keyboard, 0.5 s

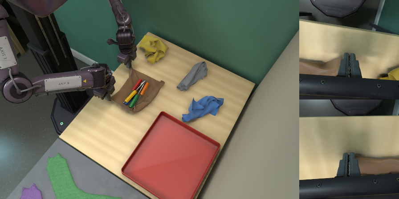R -179 1124 631, 4 100 -3, 47 1 88, 2. L -84 1125 824, 4 100 -3, 47 1 88, 2. Base. Camera 1957, 2 88 48, 100 -2 0

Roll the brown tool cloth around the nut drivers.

R> r7 s3 e1 x2 L> d5 r13 k1 e1 x2
